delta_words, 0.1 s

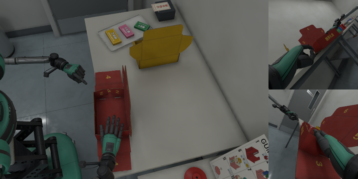R -124 1053 402, -5 84 54, 15 -53 83, 29, tips 55 104 74, 27 143 97, 4 153 102, -18 145 97, -40 124 84. L -288 1063 730, 65 65 -39, -53 76 38, 0, tips 32 -78 94, 28 -110 121, 6 -40 64, -10 -37 58, -22 -38 55. Base. Camera 1842, 0 84 54, 100 0 0

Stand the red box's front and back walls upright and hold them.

R left 2 down 12 away 1 tipaway 0 open 2t503497502i500500501m500500500r500500500l499497503 L right 5 down 16 away 18 tipnear 3 ccw 7 tipright 6t499500499i500500500m500500500r500500500l501501501 B500500500
